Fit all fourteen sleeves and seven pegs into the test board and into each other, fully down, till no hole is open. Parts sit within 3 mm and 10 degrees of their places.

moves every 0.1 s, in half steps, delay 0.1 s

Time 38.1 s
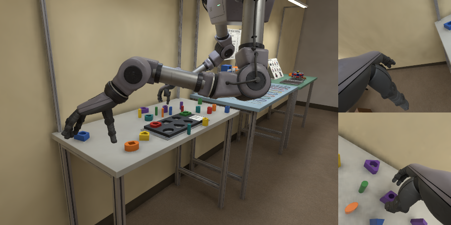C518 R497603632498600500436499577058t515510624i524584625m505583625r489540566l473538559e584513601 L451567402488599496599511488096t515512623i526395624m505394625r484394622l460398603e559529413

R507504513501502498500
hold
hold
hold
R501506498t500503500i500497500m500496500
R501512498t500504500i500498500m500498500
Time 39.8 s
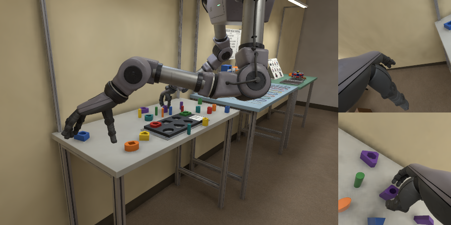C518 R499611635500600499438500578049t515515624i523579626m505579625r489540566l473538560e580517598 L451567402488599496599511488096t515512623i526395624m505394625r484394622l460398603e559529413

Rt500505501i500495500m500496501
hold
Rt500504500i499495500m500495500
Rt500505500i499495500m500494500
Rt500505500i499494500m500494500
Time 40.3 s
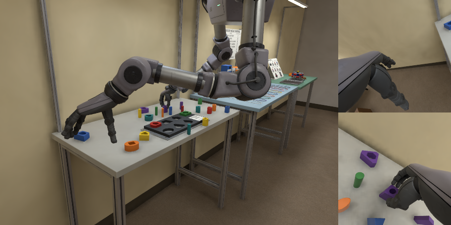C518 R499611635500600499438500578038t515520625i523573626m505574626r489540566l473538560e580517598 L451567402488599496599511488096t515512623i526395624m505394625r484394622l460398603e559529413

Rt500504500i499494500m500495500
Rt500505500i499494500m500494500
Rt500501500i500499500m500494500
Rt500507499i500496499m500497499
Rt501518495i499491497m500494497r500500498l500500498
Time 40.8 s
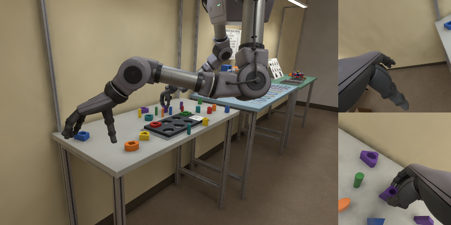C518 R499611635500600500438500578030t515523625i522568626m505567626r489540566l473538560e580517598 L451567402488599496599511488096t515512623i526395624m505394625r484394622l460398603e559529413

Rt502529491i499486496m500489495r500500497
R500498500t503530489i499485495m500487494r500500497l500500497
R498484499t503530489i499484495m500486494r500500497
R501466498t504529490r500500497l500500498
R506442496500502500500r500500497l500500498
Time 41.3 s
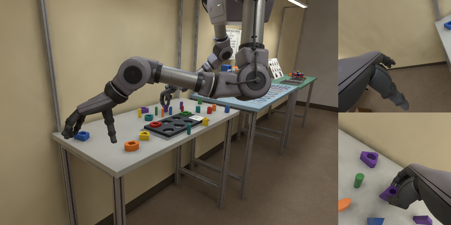C518 R499609634500600500438500578026t515526624i522567625m505567625r489540562l473538557e581517599 L451567402488599496599511488096t515512623i526395624m505394625r484394622l460398603e559529413

R518426487500506500500r500501497l500500498
R538422465500514500500
R559432445500522500500r500501497l500501498
R579456428501528498500
R587478421501530498500
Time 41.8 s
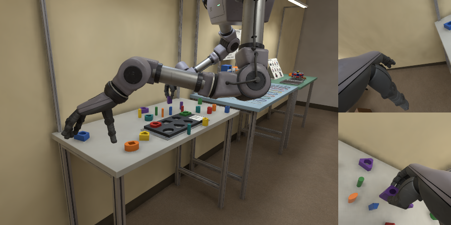C518 R508592627500600500447500585026t515525624i522567625m505567625r488542557l473538554e592505606 L451567402488599496599511488096t515512623i526395624m505394625r484394622l460398603e559529413

R592496416498534499500r500501499l500501498
R590508420498532499500
R574524432500528500500
R555538449500520500500
R528540471500512500500
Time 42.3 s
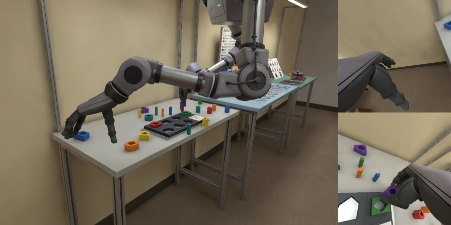C518 R529593608500600500471500596026t515525624i522567625m505567625r488543556l472539551e609507585 L451567402488599496599511488096t515512623i526395624m505394625r484394622l460398603e559529413

R513534487
R504520497
R502508501498500499500
hold
hold
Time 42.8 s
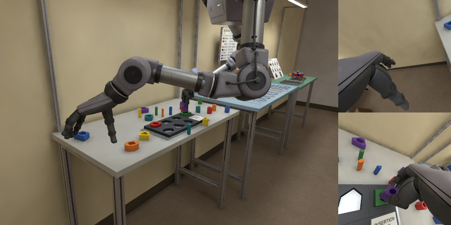C518 R532599605500600500474500597026t515525624i522567625m505567625r488543556l472539551e609510577 L451567402488599496599511488096t515512623i526395624m505394625r484394622l460398603e559529413

hold
R500502500499500502500
R502506501501502503500
R502510501501502503500
R500512500
R500512500
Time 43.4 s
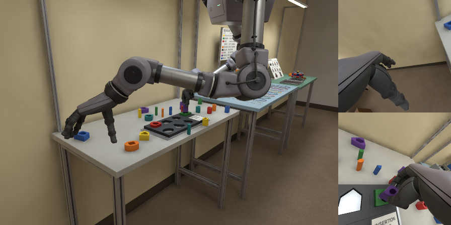C518 R532600605499600500475500597026t515525624i522567625m505567625r488543556l472539551e609510577 L451567402488599496599511488096t515512623i526395624m505394625r484394622l460398603e559529413

R500512500
R501512498
R500510500
R500510500
R502510501t505530490l500501499
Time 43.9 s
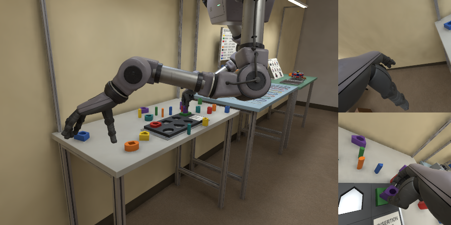C518 R532603605499600500475500597026t515525624i522567625m505567625r488543556l472539551e608512576 L451567402488599496599511488096t515512623i526395624m505394625r484394622l460398603e559529413

R500512500
R500512500
R500510500
R500510500
R500512500
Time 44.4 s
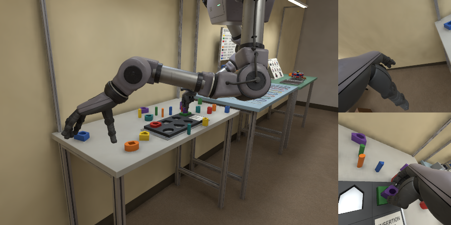C518 R532606605499600500475500597026t516525625i522567625m505567625r488543556l472540550e607513575 L451567402488599496599511488096t515512623i526395624m505394625r484394622l460398603e559529413

R500512500
R500510500
R500510500
hold
hold
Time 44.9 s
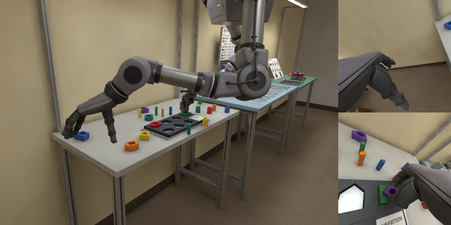C518 R532609605499600500475500597026t516525625i522567625m505567625r488543556l472540550e606514574 L451567402488599496599511488096t515512623i526395624m505394625r484394622l460398603e559529413

hold
R500500500t502523493i499487496m500490496
R500498500t501508498i500496499m500496499
Rt500499500i500501500m500501500
hold
Ri500501500m500501500
Rt500500499
Rt500498500i500503500m500503500
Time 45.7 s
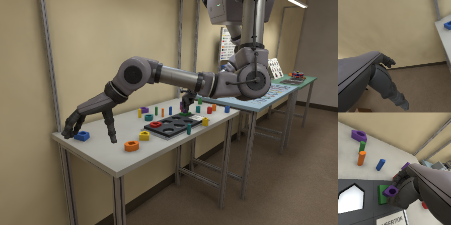C518 R532609605499600500475500597031t516523625i522569626m505569625r488543556l472540550e606514574 L451567402488599496599511488096t515512623i526395624m505394625r484394622l460398603e559529413

R500498500t500494500i501506500m500507500r500499503l500499503
R497488501500498500500t500492500i501508500m500509500r500498506l501498505
R489474504500494500500t499491500i501509500m500510500r500498506l501498506
R470466512500484500500t499491500i501510500m500510500r500499506l500499505
R446464522500470500500t499490500i501510500m500511500l500499504
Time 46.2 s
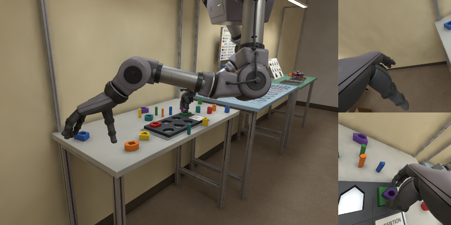C518 R531605606499600500472500596051t515514625i523579626m505580626r489540562l473538556e606513575 L451567402488599496599511488096t515512623i526395624m505394625r484394622l460398603e559529413

R421474532500456500500t500491500i501509500m500509500r500500503
R402486538500446500500
R393496540500440500500
R395498539500442500500
R394498541502440501500
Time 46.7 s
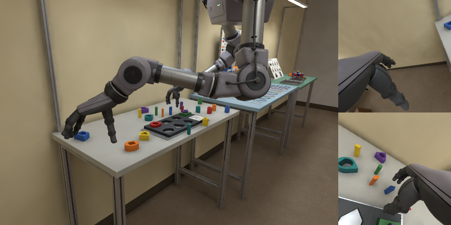C518 R509601614499600499435500576072t515504625i524590626m505591626r489540566l473537559e598513590 L451567402488599496599511488096t515512623i526395624m505394625r484394622l460398603e559529413

R394498541502440501500
R394500541500440500500
R397500540500442500500
R399498541502444501500
R400500539502444501500
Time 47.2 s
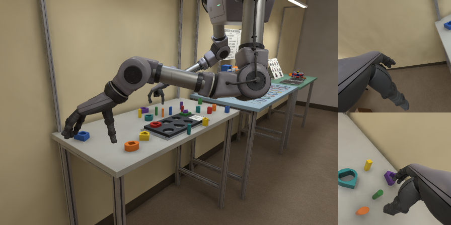C518 R482601624500600499406500533072t515503625i524590626m505591626r489540566l473537559e578515603 L451567402488599496599511488096t515512623i526395624m505394625r484394622l460398603e559529413

R411508534501450498500
R428520527501460498500
R456526516500474500500
R479526505500486500500
R497520501
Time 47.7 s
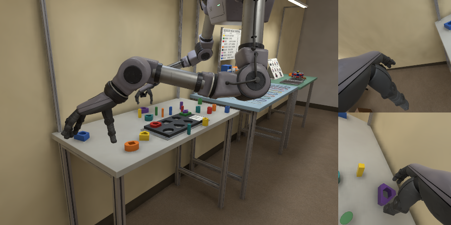C518 R464605631500600499400500499072t515503625i524590626m505591626r489540566l473537559e554517606 L450566402488599496599511488096t515512623i526395624m505394625r484394622l460398603e559529413

hold
R500502500
hold
hold
R500504500
R500510500
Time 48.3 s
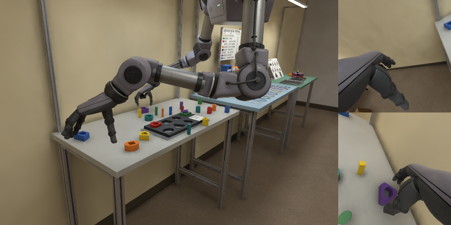C518 R464607631500600500400500498072t515503625i524590626m505591626r489540566l473537559e552518605 L451567402488599496599511488096t515512623i526395624m505394625r484394622l460398603e559529413

R501518498
R501522498
R501524498
R500524500
R500520500
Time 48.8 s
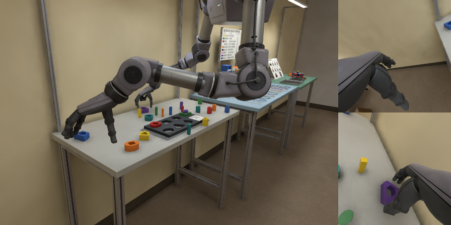C518 R464611631500600500400500498072t515503625i524590626m505591626r489540566l473537559e549519602 L451567402488599496599511488096t515512623i526395624m505394625r484394622l460398603e559529413

R498514499
hold
hold
hold
Rt500503500i500499500m500497500
Rt500504500i500497500m500495500
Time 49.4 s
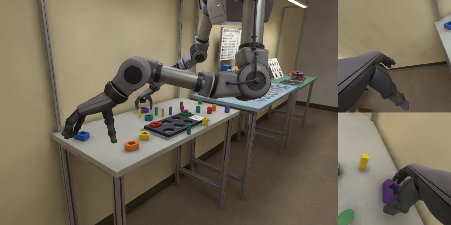C518 R464614631500600500400500498072t515503625i524590626m505591626r489540566l473537559e546520601 L451567402488599496599511488096t515512623i526395624m505394625r484394622l460398603e559529413

Rt500504500m500495500
Rt500504500i500497500m500495500
Rt500504500i500497500m500495500
Rt500504500i500497500m500495500
Rt500504500i500496500m500495500
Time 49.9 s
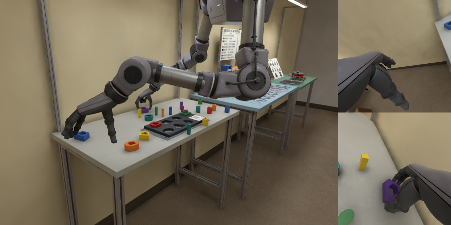C518 R464614631500600500400500498059t515510625i524585626m505583626r489540566l473537559e546520601 L451567402488599496599511488096t515512623i526395624m505394625r484394622l460398603e559529413

Rt500499500i500496500m500499500
Ri500496500
Ri500496500
Ri500495500
Rt500506499i500498499m500497499
Rt501520498i499493499m500491498r500500498l500501498
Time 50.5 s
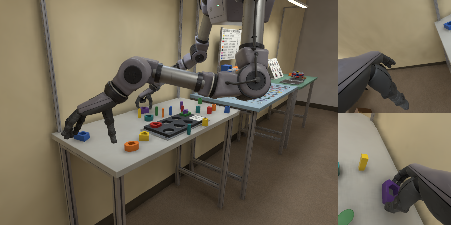C518 R464614631500600500400500498057t515508625i523580626m505581626r489540566l473537559e546520601 L451567402488599496599511488096t515512623i526395624m505394625r484394622l460398603e559529413

Rt502532494i499487498m500485496r500500497l500500497
R500492500t503535493i499483498m500483496r500500497
R500478500t503535492i498480497m500481495r500500497l500500498
R503458499r500500497l500500498
R508436493499498502500r500500497l500500498
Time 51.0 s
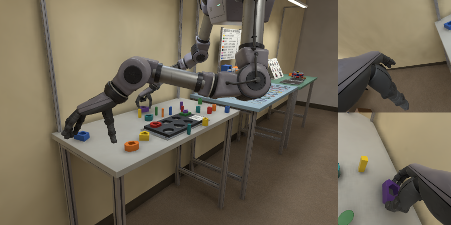C518 R464611631501600500400501498052t515512624i523579626m505579625r489540562l473538556e548520602 L451567402488599496599511488096t515512623i526395624m505394625r484394622l460398603e559529413

R520430474499496502500t503536491r500501497l500500498
R542438443500494500500
R562460417500490500500r500501498l500501498
R573480405500488500500
R574494403497488501500t504536491r500501498
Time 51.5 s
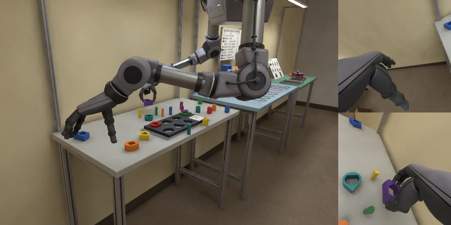C518 R473597618500600501400500492052t514512624i523579626m505579625r488541558l473538553e567514608 L451567402488599496599511488096t515512623i526395624m505394625r484394622l460398603e559529413

R572500402497488501500l500501499
R574502403498488499500
R574502403500488500500
R574500403500488500500
R573500405498488499500
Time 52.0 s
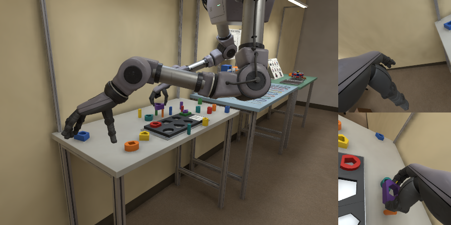C518 R492597594499600501402500482052t514512624i523579626m505579625r488542556l472539551e587514599 L451567402488599496599511488096t515512623i526395624m505394625r484394622l460398603e559529413

R573500405498488499500
R573500405498488499500
R573502405498488499500
R573504405500488500500
R565514412500490500500
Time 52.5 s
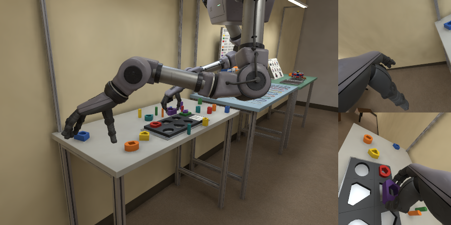C518 R510597569500600501404500472052t514512624i523579626m505579625r488542556l472539551e605514577 L451567402488599496599511488096t515512623i526395624m505394625r484394622l460398603e559529413

R554530429498490499500
R534540455
R518538478
R507528490
R501514498
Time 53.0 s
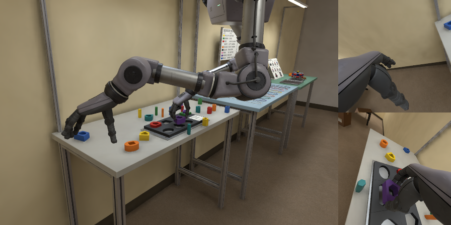C518 R521605555500600500406500467052t514512624i523579626m505579625r488542556l472539551e611513557 L451567402488599496599511488096t515512623i526395624m505394625r484394622l460398603e559529413

hold
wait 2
R498502499498498499500
R496506498496498498500t505536491r500501500l500501499
R496510500
R498510499
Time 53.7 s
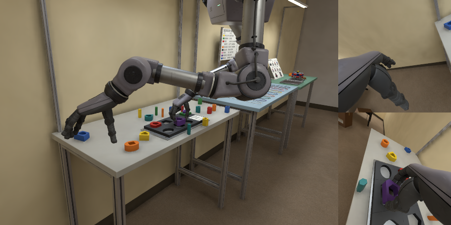C518 R520606555500600499406500466052t515512624i523579626m505579625r488543556l472540551e609514558 L451567402488599496599511488096t515512623i526395624m505394625r484394622l460398603e559529413

R500510500
R500510500
R500510500
R500508500
R500508500
